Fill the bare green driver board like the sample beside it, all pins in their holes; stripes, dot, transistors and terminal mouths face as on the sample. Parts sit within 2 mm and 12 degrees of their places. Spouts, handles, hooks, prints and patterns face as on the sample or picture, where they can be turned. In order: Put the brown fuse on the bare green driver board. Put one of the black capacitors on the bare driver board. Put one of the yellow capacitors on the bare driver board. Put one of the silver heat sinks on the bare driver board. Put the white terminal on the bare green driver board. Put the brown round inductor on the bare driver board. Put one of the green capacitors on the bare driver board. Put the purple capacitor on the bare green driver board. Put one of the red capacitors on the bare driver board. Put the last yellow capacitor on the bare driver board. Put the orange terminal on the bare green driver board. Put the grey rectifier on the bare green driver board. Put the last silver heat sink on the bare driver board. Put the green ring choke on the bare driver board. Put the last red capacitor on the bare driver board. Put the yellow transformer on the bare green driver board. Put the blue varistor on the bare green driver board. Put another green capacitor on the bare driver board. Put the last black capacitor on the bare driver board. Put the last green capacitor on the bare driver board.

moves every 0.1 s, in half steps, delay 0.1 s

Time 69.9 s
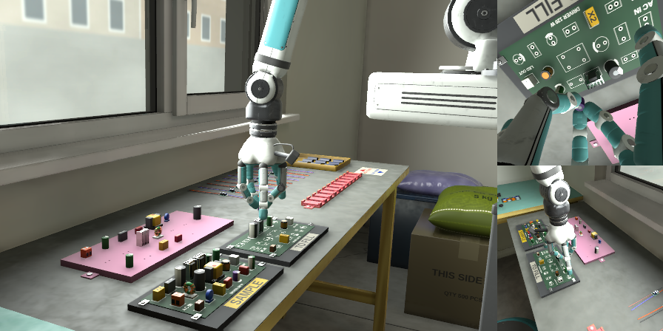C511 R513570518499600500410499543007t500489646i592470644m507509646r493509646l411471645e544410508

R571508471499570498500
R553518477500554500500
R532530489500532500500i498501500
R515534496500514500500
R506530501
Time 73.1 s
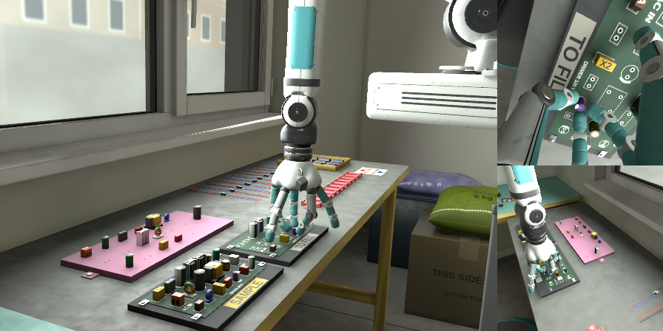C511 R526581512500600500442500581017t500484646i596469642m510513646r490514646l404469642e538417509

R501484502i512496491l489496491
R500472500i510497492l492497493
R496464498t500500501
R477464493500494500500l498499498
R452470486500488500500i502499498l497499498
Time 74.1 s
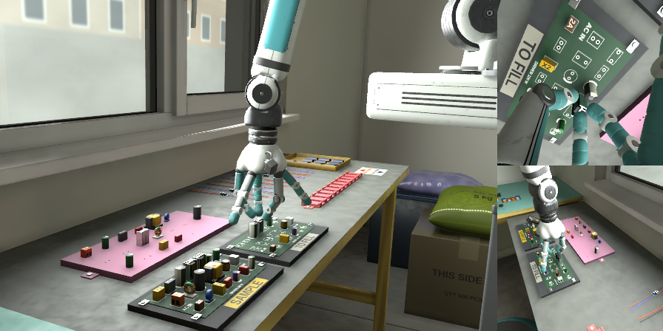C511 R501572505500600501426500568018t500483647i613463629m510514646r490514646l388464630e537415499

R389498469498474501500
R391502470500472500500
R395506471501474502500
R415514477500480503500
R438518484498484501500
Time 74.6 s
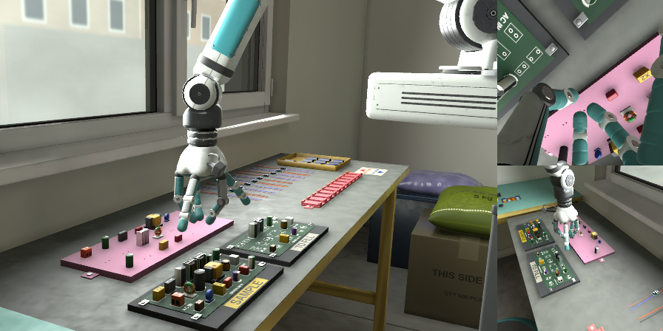C511 R472573497500600501412500548018t500483647i613463629m510514646r490514646l388464629e528427494

R466518491
R488512497500496503500
R500506500
R503502500
hold
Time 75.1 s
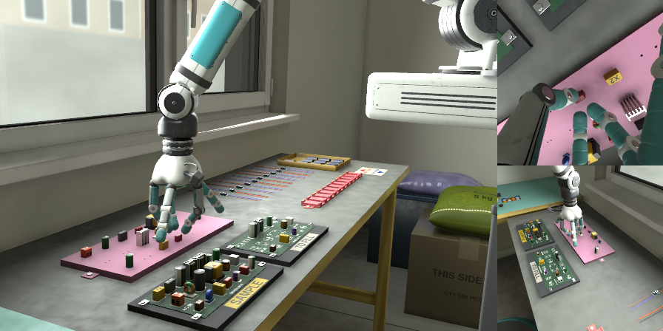C511 R465577496500600500410500543018t500483647i613463629m510514646r490514646l388464629e526432493

hold
R503506500
R503514500
R503518500
R503514500
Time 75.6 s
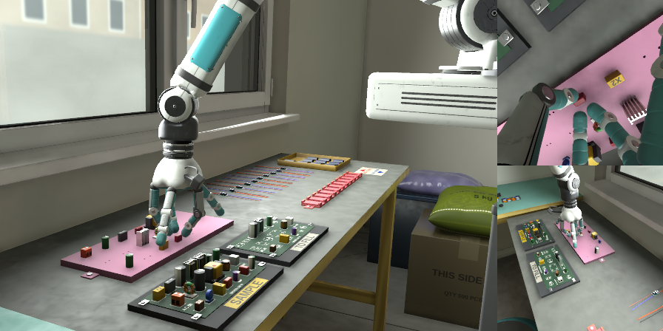C511 R465580495500600500410500543018t500483647i613463629m510514646r490514646l388464629e525434493

R503506500500500500500
R502500499
hold
hold
Rt500502500m499499500r501499500
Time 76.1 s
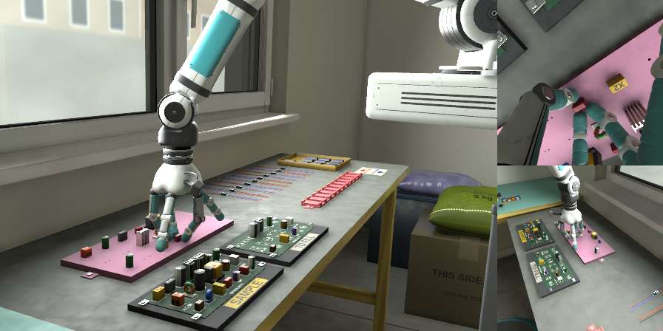C511 R465581495500600500410500543018t500483647i613463629m510514646r490514646l388464629e524435493

Rt500505500m497496500r503497500
Rt500505500
Rt500506500m497496500r503496500
Rt500506500m497496500r502496500
Rt500500499m500499500r503496500
Rt500505496i499500501m497496497r502496497l501500501
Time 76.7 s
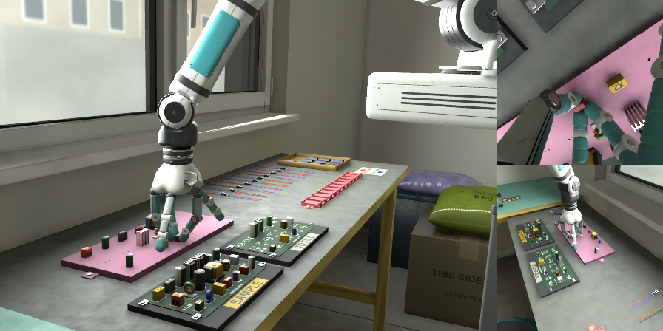C511 R465581495500600500410500543009t500489648i613463629m507510648r492511648l388464629e524435493

Rt500510493i495502505m495492494r505493494l505501504
R503496500t500515491i494502505m492490492r506491492l506502505
R503486500t500514492i494502505m493491493r506492494l506502505
R503474500i494502505m494491494l506502505
R501462502i494502505l506502505
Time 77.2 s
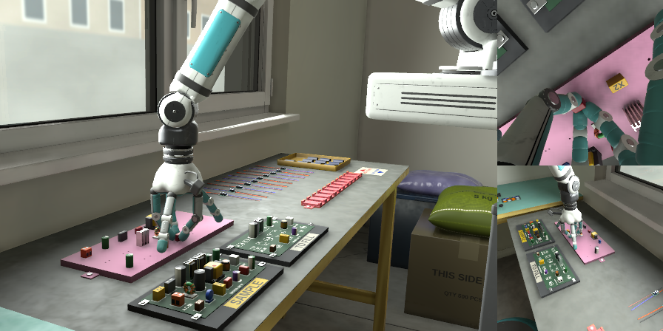C511 R465580495500600500410500543006t500489646i606465635m506509646r493510646l394465634e525433493

R504454502500498500500i494502505l506502504
R518458507500490500500i494502504l506502504
R537468512500476500500i497501502l506502504
R569482521500454500500l507502504
R597492532502434499500i497501502l507502504
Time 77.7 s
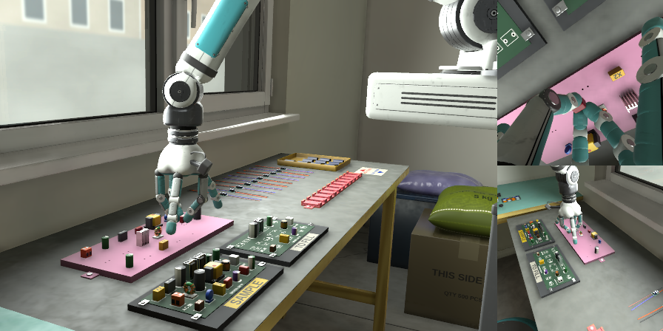C511 R470571497499600500405500531006t500490646i599468640m506509646r493510646l403468641e531423494

R617498542502420499500
R625498543500414500500l505502502
R625498543500412500500
R624498541502414499500
R621500541500416497500
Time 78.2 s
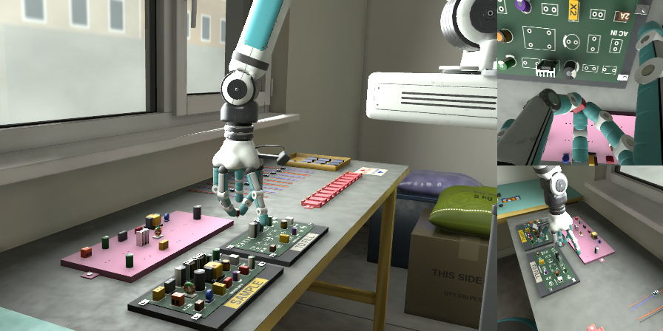C511 R501570508499600500409499458006t500490646i596469642m506509646r493510646l411471645e540412502

R619500540500416497500
R605506536500426500500
R586516527500440500500
R553528517502462499500
R526536508500482500500
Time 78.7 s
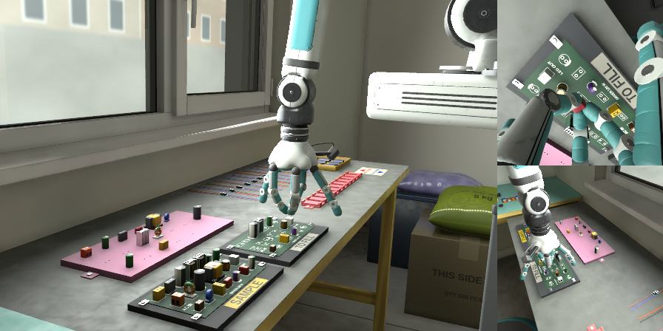C511 R528573517500600500453500412006t500490646i596469642m506509646r493510646l411471645e544411512

R510534503500494500500
R504524502
R501514502
hold
hold
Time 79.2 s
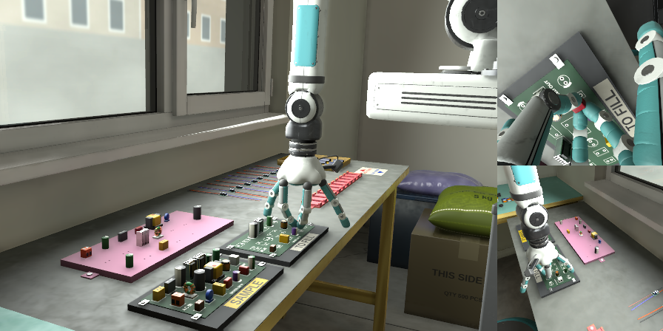C511 R529580518500600500457500410006t500490646i596469642m506509646r493510646l411471645e540416514

hold
R503498500
R504498502
R505498504
R504500502
R503504500
R502506499t500512493m494490493r507492494
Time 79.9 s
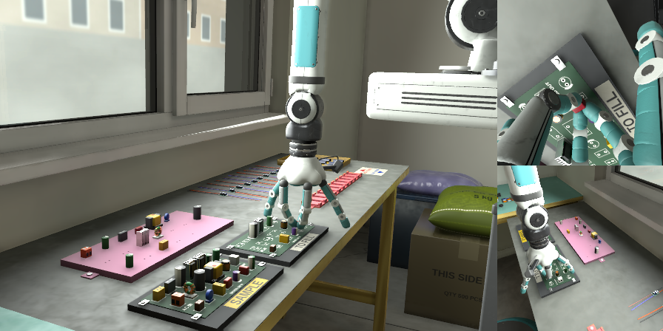C511 R530580518500600500457500410006t500490646i596469642m506509646r493510646l411471645e540417515

R503508500
R503506500
hold
hold
Rt500510495m495492495r505493496
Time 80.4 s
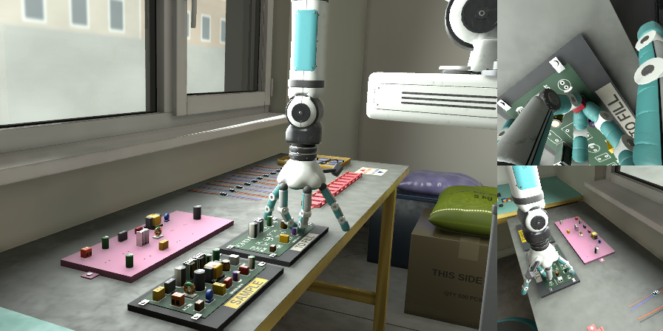C511 R530582518500600500457500410006t500489646i596469642m507509646r494510646l411471645e539418515

Rt500504498m498497498r502497498
Rt500500499m500501500r500501500
Rt500499500
Rm501500500r500501500
Rt500499500m501500500r499501500
Rt500497500i501500499m502502500r498502500l498499499
Rt500495499m503503499
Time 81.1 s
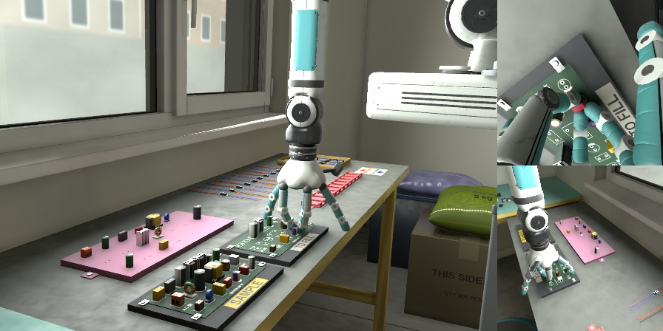C511 R530582518500600500457500410011t500487647i596469642m508511647r492512646l411471645e539418515

Ri502499499l497499499
Rt500498500i509497494m501502500r499501500l489497494
Ri510497492r499501500l487496492
R503490500i507498495m500501501l487496492
R503480500l489496492
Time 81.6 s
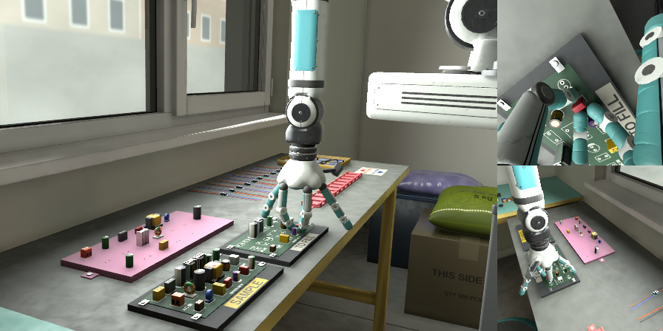C511 R530582518500600500457500410018t500483646i603467637m510514646r491514646l400468639e540417515

R499466498500498500500i510497491l492497493
R494460495500494500500i508497493l493498494
R474462485500480500500
R449472473500466500500l497499498
R423484461500450500500i502499498
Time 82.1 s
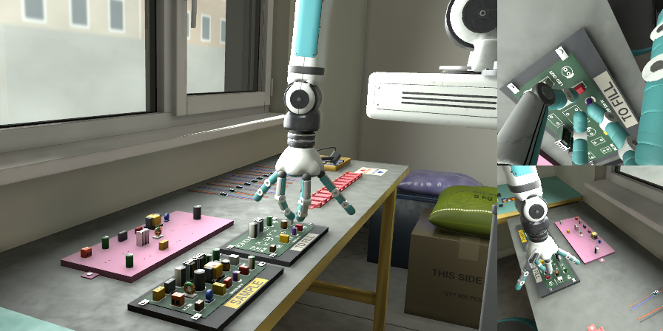C511 R526573516500600500466500406018t500483647i611464631m510514647r490514646l388464629e544410509

R404494453500438500500
R396498449498430501500
R394498447498430501500
R394498447500430500500
R393498445500430500500
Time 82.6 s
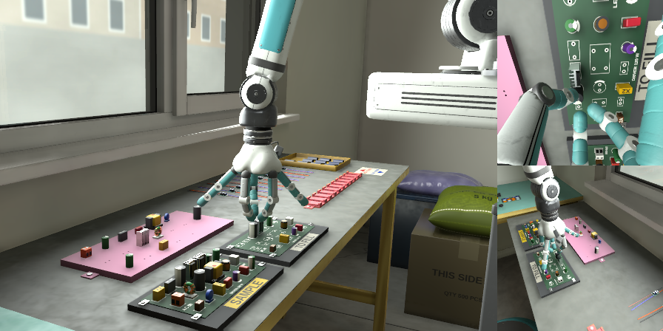C511 R499572503500600500524500403018t500483647i613463629m510514647r490514646l387463629e536416497

R393498445498430501500
R394498447498430501500
R398502449498430501500
R402506451500434503500
R423512461500448503500
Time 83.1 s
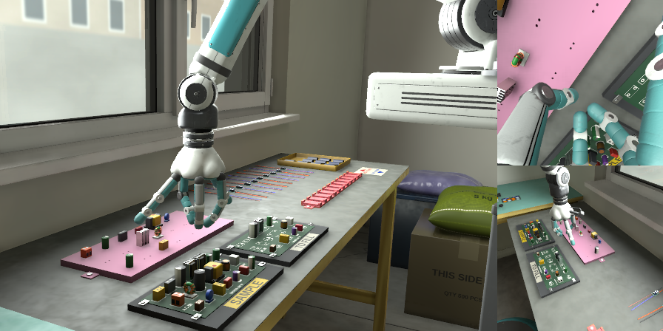C511 R471573489501600500578499437018t500483647i613463629m510514647r490514646l387463629e528428488

R447516473498464501500
R475516487498482501500
R491510494500494503500
R502504499
hold
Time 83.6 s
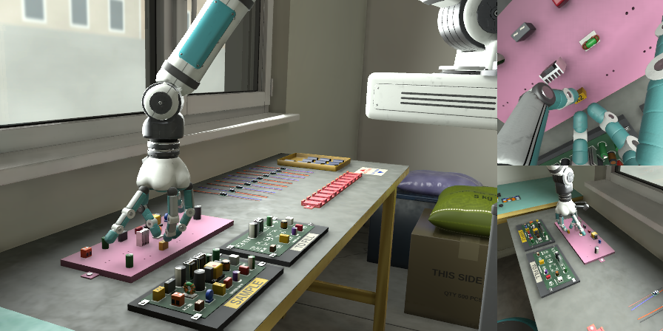C511 R460577483500600500590500457018t500483647i613463629m510514647r490514646l387463629e525434486

R503498500500500500500
hold
hold
R501506502
R501514502
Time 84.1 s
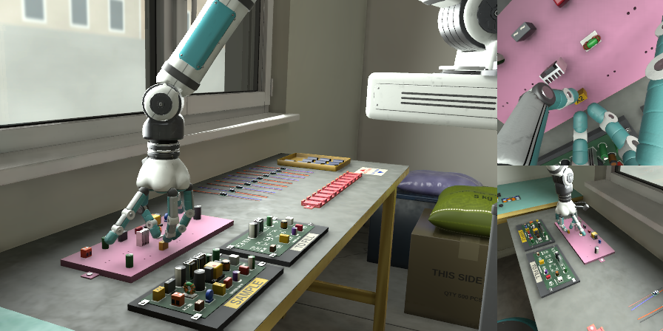C511 R460577483500600500590500457018t500483647i613463629m510514647r490514646l387463629e524435486

R503516500
R504514499
hold
hold
hold
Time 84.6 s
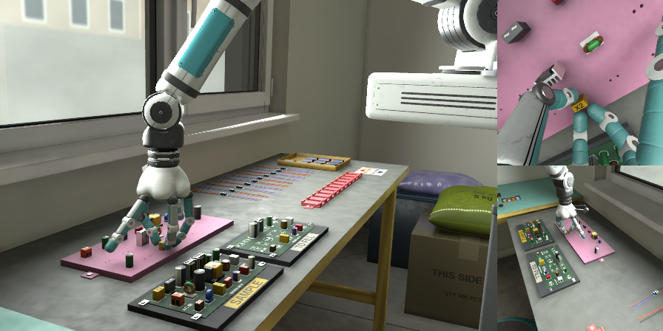C511 R460581484500600500590500457018t500483647i613463629m510514647r490514646l387463629e523437486

Rt500503500m498497500r501498500
Rt500505500m497496500r502496500
Rt500505500m497496500
Rt500505500m497495500r503496500
Rt500501500m497495500r503496500
